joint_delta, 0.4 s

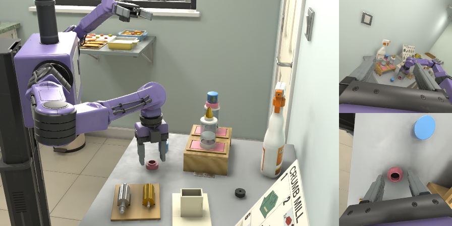R joints 126 84 49 134 57 101 -83, 365 -303 32, 0 0 -100, 98 19 0, 58. L joints 158 99 60 141 125 41 -16, 367 146 403, 45 -89 -7, -86 -46 21, 94. Torso joints 753. Base. Camera 264 -1373 662, 13 91 -40, 99 -15 0

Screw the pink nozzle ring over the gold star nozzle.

R482496485498492468502500 B500500500
